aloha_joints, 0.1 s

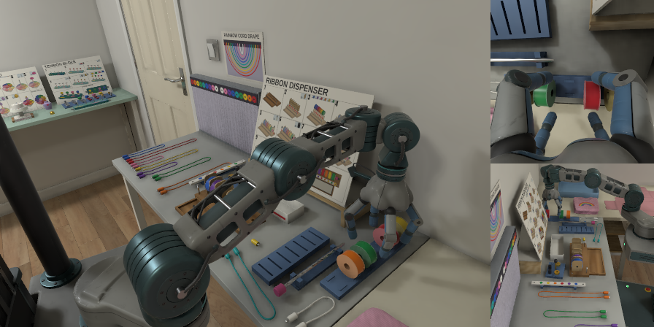R joints 51 -60 62 34 48 89 -5, 655 -109 66, -10 -2 -99, 83 -55 -7, 98, tips 0 -58 157, 58 0 157, 0 59 157, -58 0 157. Torso joints 496. Base. Camera 157 -544 605, 33 82 -46, 91 -41 -9
[0.887, -1.044, 1.085, 0.595, 0.835, 1.560, -0.092, 0.61, 0.000, -0.058, 0.157, 0.058, 0.000, 0.157, 0.000, 0.059, 0.157, -0.058, 0.000, 0.157, 0.496, 0.000, 0.000, 0.000]

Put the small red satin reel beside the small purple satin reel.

[0.909, -1.070, 1.120, 0.557, 0.842, 1.561, -0.096, 0.61, 0.000, -0.058, 0.157, 0.059, 0.000, 0.157, 0.000, 0.059, 0.157, -0.058, 0.000, 0.157, 0.496, 0.000, 0.000, 0.000]
